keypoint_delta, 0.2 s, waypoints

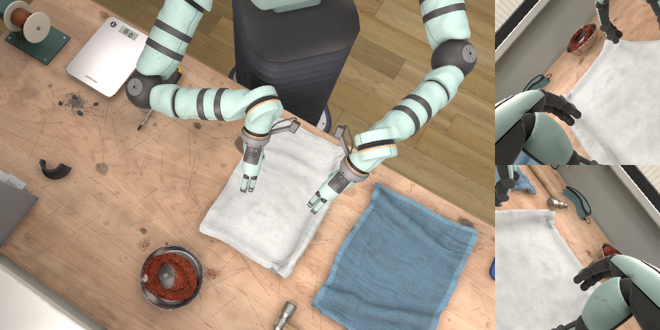R 12 952 261, 0 100 -2, -31 -2 -95, 62, tips 13 2 105, 18 77 106, 3 77 106. L 177 953 211, -5 100 0, 66 3 75, 63, tips 12 -1 105, 18 -76 105, 3 -77 105. Camera 1040, 0 96 29, 100 0 0

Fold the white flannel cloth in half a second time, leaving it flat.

R493509517507500501489502508t500500500i500500500m500500500 L489510491498499511509501491t500500499i500500500m500500501
